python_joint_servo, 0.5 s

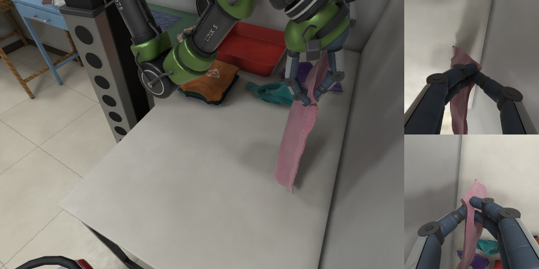R joints 15 17 131 10 -94 166, 550 -334 374, 24 -10 -96, -97 -5 -24, 0, tips 0 -9 146, 12 5 148, -12 5 148. L joints -38 32 105 -24 -85 -160, 593 -108 375, 25 -5 -97, 95 -15 26, 0, tips 0 6 146, 12 0 147, -12 -6 148. Torso joints 709. Base. Camera 461 -723 659, -19 63 -76, 96 29 0
right.servo_j([0.265, 0.291, 2.295, 0.169, -1.646, 2.900])
right.gripper.move(0.000)
right.move_thumb(0.000, -0.009, 0.146)
right.move_index(0.012, 0.005, 0.148)
right.move_middle(-0.012, 0.005, 0.148)
left.servo_j([-0.671, 0.552, 1.828, -0.411, -1.489, -2.787])
left.gripper.move(0.000)
left.move_thumb(0.000, 0.006, 0.146)
left.move_index(0.012, 0.000, 0.147)
left.move_middle(-0.012, -0.006, 0.148)
torso.move(0.709)
base.move(0.000, 0.000, 0.000)

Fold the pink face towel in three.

right.servo_j([0.157, 0.375, 2.145, 0.167, -1.575, 2.896])
right.move_thumb(0.000, 0.005, 0.140)
right.move_index(0.012, -0.006, 0.143)
right.move_middle(-0.012, -0.006, 0.143)
left.servo_j([-0.574, 0.569, 1.799, -0.411, -1.483, -2.781])
left.move_thumb(0.000, -0.008, 0.140)
left.move_index(0.012, 0.008, 0.142)
left.move_middle(-0.012, 0.006, 0.142)
base.move(-0.021, 0.011, -0.083)
